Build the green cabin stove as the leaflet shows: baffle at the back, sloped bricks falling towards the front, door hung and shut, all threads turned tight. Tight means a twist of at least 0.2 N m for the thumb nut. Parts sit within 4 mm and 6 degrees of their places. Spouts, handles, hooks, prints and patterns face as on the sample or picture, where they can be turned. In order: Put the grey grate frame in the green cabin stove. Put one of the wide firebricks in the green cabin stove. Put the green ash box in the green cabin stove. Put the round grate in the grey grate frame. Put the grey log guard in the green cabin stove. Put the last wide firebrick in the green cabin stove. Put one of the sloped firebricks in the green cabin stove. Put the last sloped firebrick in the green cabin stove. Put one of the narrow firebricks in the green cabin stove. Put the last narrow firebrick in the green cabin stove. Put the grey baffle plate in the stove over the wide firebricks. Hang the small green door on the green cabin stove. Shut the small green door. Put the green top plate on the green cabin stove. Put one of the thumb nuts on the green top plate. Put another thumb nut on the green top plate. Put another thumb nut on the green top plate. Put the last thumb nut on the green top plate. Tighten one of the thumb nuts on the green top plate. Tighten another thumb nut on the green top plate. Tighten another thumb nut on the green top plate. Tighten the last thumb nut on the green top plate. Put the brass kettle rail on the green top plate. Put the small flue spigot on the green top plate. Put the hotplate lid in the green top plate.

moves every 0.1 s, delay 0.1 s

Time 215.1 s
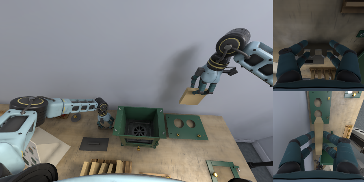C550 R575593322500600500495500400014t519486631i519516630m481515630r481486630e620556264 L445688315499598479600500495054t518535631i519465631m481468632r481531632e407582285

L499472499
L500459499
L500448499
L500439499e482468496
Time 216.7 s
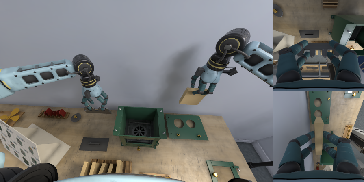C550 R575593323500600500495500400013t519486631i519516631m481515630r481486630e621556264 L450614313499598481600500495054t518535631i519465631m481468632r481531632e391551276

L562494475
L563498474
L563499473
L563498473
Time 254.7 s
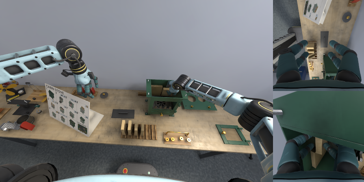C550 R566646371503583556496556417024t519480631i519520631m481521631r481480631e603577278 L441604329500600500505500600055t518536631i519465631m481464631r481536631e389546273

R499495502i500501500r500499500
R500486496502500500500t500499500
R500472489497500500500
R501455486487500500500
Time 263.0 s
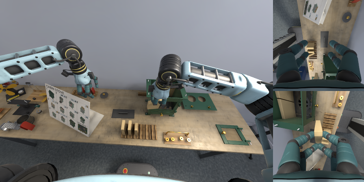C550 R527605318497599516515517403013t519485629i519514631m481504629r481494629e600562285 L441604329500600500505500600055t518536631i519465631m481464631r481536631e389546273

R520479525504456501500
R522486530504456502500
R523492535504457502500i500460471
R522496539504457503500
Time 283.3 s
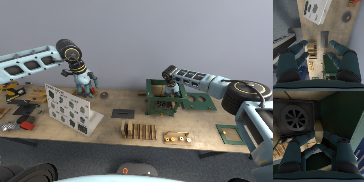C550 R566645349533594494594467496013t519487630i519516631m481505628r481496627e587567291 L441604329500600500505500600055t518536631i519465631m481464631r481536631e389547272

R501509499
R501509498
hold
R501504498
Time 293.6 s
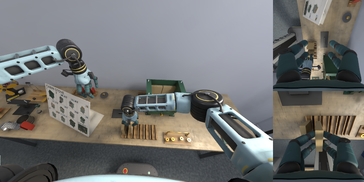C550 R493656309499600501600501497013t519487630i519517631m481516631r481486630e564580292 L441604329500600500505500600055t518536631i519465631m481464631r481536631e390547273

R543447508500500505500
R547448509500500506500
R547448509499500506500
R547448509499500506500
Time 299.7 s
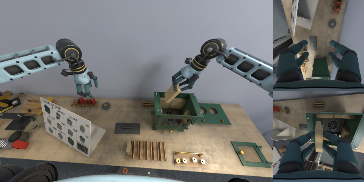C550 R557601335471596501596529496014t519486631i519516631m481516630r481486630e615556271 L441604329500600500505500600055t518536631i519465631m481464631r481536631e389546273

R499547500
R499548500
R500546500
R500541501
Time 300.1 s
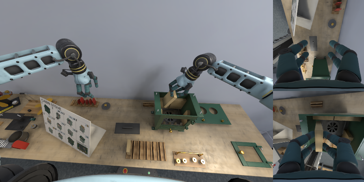C550 R556615336471596502596529496014t519486631i519516631m481516630r481486630e615562271 L441604329500600500505500600055t518536631i519465631m481464631r481536631e389546273

R500535502
R497529502
R494524501
R492520500
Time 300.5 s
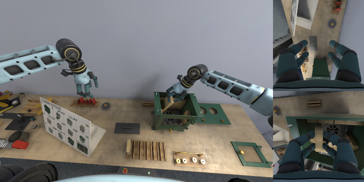C550 R556631337471596502596529496014t519486631i519516631m481516630r481486630e613567272 L441604329500600500505500600055t518536631i519465631m481464631r481536631e389546273

R491517500
R490516500
R490516500e493504506
R490516500
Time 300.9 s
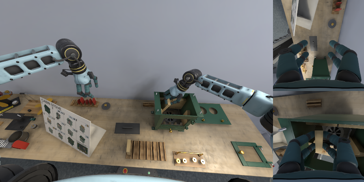C550 R553638337471596502596529496014t519486631i519516631m481516630r481486630e611570274 L441604329500600500505500600055t518536631i519465631m481464631r481536631e389546273

R491516500
R494514499
R497512499
R499510499
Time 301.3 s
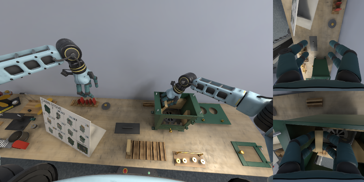C550 R550644338471596502596529496014t519486631i519516631m481516630r481486630e609571276 L441604329500600500505500600055t518536631i519465631m481464631r481536631e389546273

R500509499
R500509499m499474487r499525487
R500508499
R500505499
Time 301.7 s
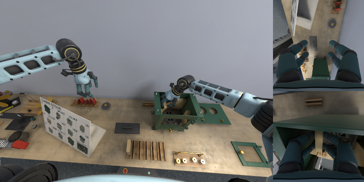C550 R550647337472596502596529496014t519486631i519516631m481516630r481486630e608573276 L441604329500600500505500600055t518536631i519465631m481464631r481536631e389546273

hold
hold
hold
R500500500
hold
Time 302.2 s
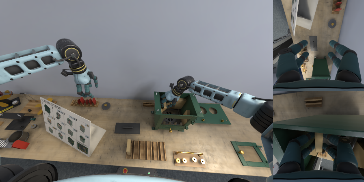C550 R550648338471596502596529496013t519486631i519516631m481516630r481486630e608573276 L441604330500600500505500600055t518536631i519465631m481464631r481536631e389546273

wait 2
Rt500510496i500483493m500484493r500516493
Rt500502499i500497499m500497499r500503499
Rt500498500i500502500m500502500r500498500
Rt500496500i500504500m500504500r500496500
Rt500494500i500505500m500505500r500495500
Rt500494500i500505500m500506500r500495500
Rt500496500i500502500m500502500
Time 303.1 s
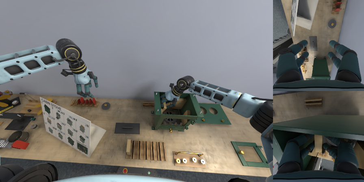C550 R550648338471596502596529496022t519482631i519520631m481520630r481482631e608573276 L441604329500600500505500600055t518536631i519465631m481464631r481536631e389546273

hold
R499499498500500502500
R499499498501500506500t500499500
R499498498501500511500
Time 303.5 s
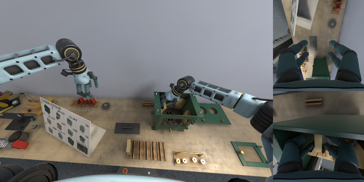C550 R550648338470595502595530496027t519478631i519522631m481522630r481479631e608573276 L441604329500600500505500600055t518536631i519465631m481464631r481536631e389546273

R500497497500500515500
R500495497500500518500
R499494497501500520500
R497492499501500521500t500501500
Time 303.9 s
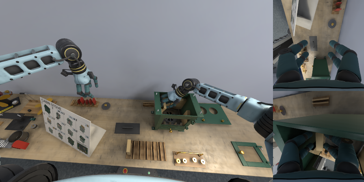C550 R549647337453588502588547496028t519478631i519522631m481522630r481478631e611575272 L441604329500600500505500600055t518536631i519465631m481464631r481536631e389546273

R495491500501500520500
R494492500501500517500
R495495500501500511500
R500493499
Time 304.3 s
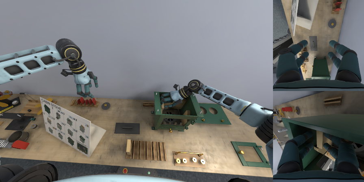C550 R547644337435576503576565497027t519478631i519522631m481522630r481478631e612579269 L441604329500600500505500600055t518536631i519465631m481464631r481536631e389546273

R506482498500500500500
R511469497500500495500
R511462498500500489500
R508460498499500483500
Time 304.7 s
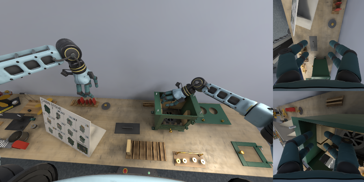C550 R549637337436577503576564497027t519478631i519522631m481522630r481478631e614577267 L441604329500600500505500600055t518536631i519465631m481464631r481536631e389546273

R505460498499500479500
R499462498498500478500
R486465496499500478500
R470472493499500481500
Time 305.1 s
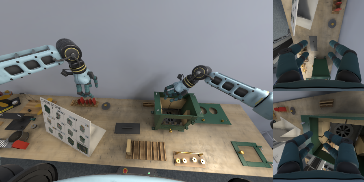C550 R551624337455589502589545496027t519479631i519522631m481522630r481478631e615568269 L441604329500600500505500600055t518536631i519465631m481464631r481536631e389546273

R455483487499500485500e477485528
R445492479499500489500
R443497471499500492500
R445499464500500493500
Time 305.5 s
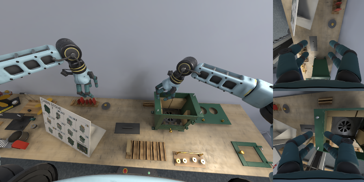C550 R536619332472596501596528496027t519479631i519522631m481522630r481478631e609563278 L441603329500600500505500600055t518536631i519465631m481464631r481536631e389546273

R448500458500500494500
R451503454500500494500
R454508453499500494500
R457514452499500494500
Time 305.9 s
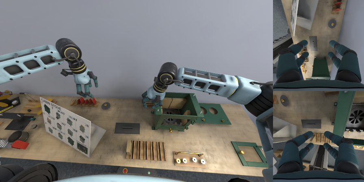C550 R520619320479598502598521495027t519479631i519522631m481522630r481478631e600562284 L441603329500600500505500600055t518536631i519465631m481464631r481536631e389546273

R461522452499500494500
R465528452499500494500
R469534453499500494500
R472537453499500494500
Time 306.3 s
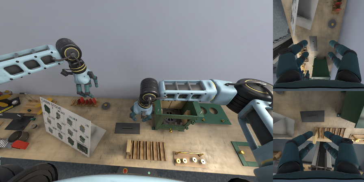C550 R505627301488599501599512495027t519479631i519522631m481522630r481478631e589565290 L441603329500600500505500600055t518536631i519465631m481464631r481536631e389546273

R473539454500500494500
R474540455500500494500
R475541457500500494500
R479540463499500495500
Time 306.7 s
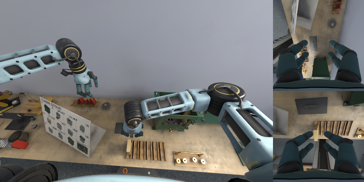C550 R496641286496600500600504495027t519479631i519522631m481522630r481478631e575572293 L441603329500600500505500600055t518536631i519465631m481464631r481536631e389546273

R486538474
R493531485500500499500
R498519493
hold
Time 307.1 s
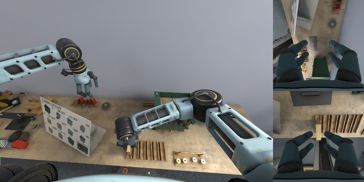C550 R491654278500600500600500495027t519479631i519522631m481522630r481478631e564579292 L441603329500600500505500600055t518536631i519465631m481464631r481536631e390546273

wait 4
R501500499
hold
hold
hold
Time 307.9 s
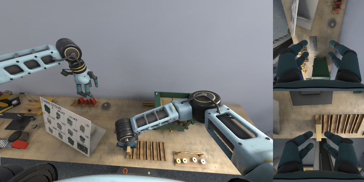C550 R491655277500600500600500495027t519479631i519522631m481522630r481478631e563581292 L441603329500600500505500600055t518536631i519465631m481464631r481536631e389546273

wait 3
R502513499500499500500
R502525498
R502530498500499500500
R501526499
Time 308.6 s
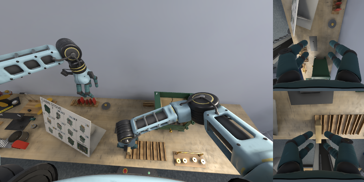C550 R491660277500600500600500496027t519479631i519522631m481522630r481478631e563582291 L441603329500600500505500600055t518536631i519465631m481464631r481536631e389546273

R501521499
R501518499
R501512499
hold
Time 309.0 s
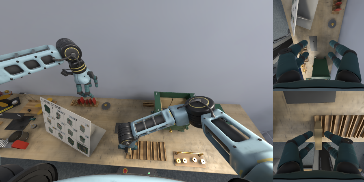C550 R491667277500600500600500496027t519479631i519522631m481522630r481478631e562586289 L441603329500600500505500600055t518536631i519465631m481464631r481536631e389546273

hold
hold
Rt500505500i500496500m500495500r500504500
Rm500491500
Rt500505500i500496500m500496500r500504500
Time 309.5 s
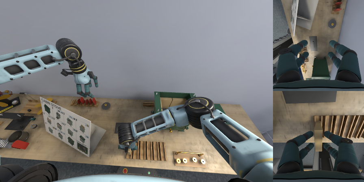C550 R491669277500600500600500496023t519481631i519521631m481520630r481480631e562587289 L441603329500600500505500600055t518536631i519465631m481464631r481536631e389546273

Rt500505500i500496500m500496500r500504500
Rt499500500i500496500m500502500r500504500
Rt500501500i500499500m500499500r500501500
Rt500511495i500484493m500483493r500516493
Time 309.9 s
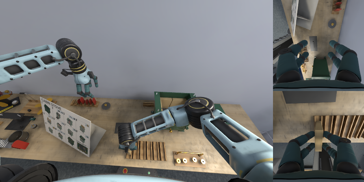C550 R491669277500600500600500496018t518484631i519518631m481517631r481483631e562587289 L441603329500600500505500600055t518536631i519465631m481464631r481536631e389546273

Rt500522489i500470484m500469483r500529484
R501499499t500526486i500464478m500463477r500536478
R501494498t500524487m500465478r500534479
R501488498i500464477m500464477r500535478
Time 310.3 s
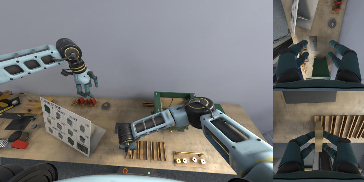C550 R491669277500600500600500496013t519486630i519516630m481515630r481485630e562587289 L441603329500600500505500600055t518536631i519465631m481464631r481536631e389546273

R501480499
R502473500
R504462502
R508452506500500499500
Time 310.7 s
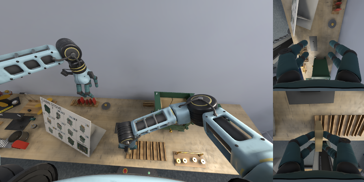C550 R491663277500600500600500496013t519486630i519516630m481515630r481485630e563584290 L441603329500600500505500600055t518536631i519465631m481464631r481536631e389546273

R514444510500500497500
R519441515500500496500
R522440517500500495500
R523440519499500495500
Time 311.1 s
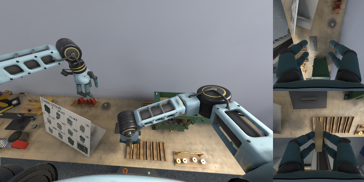C550 R496643282502600500600498496013t519486630i519516630m481515630r481485630e568575293 L441603329500600500505500600055t518536631i519465631m481464631r481536631e389546273

R523439519499500495500
R523439519499500495500
R523439519500500495500
R523440519500500495500
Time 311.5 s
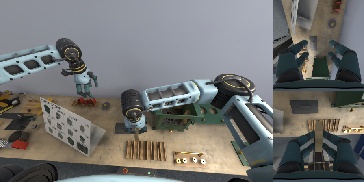C550 R502624288507600500600493496013t519486630i519516630m481515630r481485630e574564295 L441603329500600500505500600055t518536631i519465631m481464631r481536631e389546273

R525440519500500495500
R528443521500500495500e519461494
R534449525499500495500e523457490
R540457529499500495500e525457486
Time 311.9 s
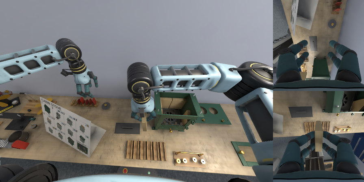C550 R512602296513599500599487496013t519486630i519516630m481515630r481485630e580553294 L441603329500600500505500600055t518536631i519465631m481464631r481536631e389546273

R547470533499500495500e529470484
R551482535500500495500
R555493536500500495500
R557499536500500495500e528493483
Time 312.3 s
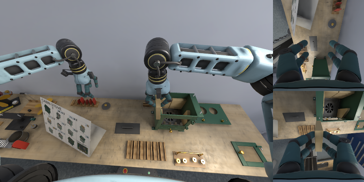C550 R525593306517598499598483496013t519486630i519516630m481515630r481485630e590542289 L441604329500600500505500600055t518536631i519465631m481464631r481536631e389546273

R558503534500500495500e526494483
R558505533501500495500e523497484
R558506532501500496500e521503486
R559507532501500496500
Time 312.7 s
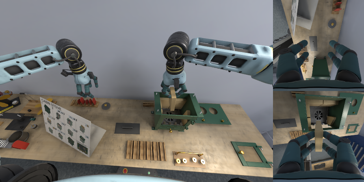C550 R544593319522597499597478496013t519486630i519516630m481515630r481485630e600540283 L441604329500600500505500600055t518536631i519465631m481464631r481536631e389546273

R559508531500500495500
R556510529500500495500
R544514523m500463476
R531517515501500497500
